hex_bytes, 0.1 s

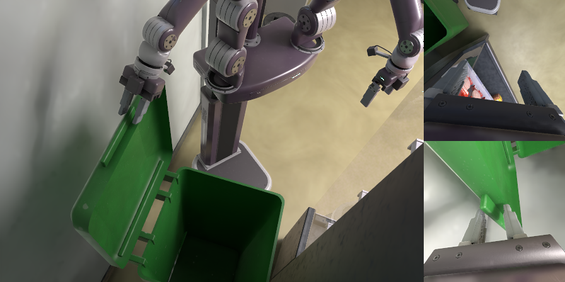R -180 712 520, -38 82 -42, 85 14 -51, 34. L 572 824 701, 0 100 0, 85 0 52, 94. Camera 2113, 4 85 53, 100 -4 0

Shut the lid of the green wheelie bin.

83C9147BD80F7D7763AAA800800800800800800000
